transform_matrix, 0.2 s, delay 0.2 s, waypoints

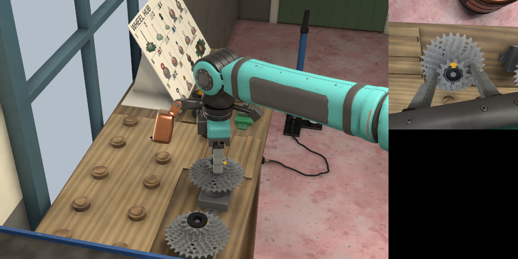R 557 -218 117, -1 1 -100, -37 93 1, 63. Base. Camera 262 747 896, 28 -77 -57, -94 -34 0
matrix: -0.929 -0.371 -0.009 0.557 -0.371 0.929 0.008 -0.218 0.006 0.011 -1.000 0.117; gripper: 0.063
base: 0.000 0.000 0.000

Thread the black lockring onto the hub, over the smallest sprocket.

matrix: -0.801 -0.598 -0.005 0.574 -0.598 0.801 0.005 -0.260 0.001 0.007 -1.000 0.135; gripper: 0.046
base: 0.001 0.000 -0.001
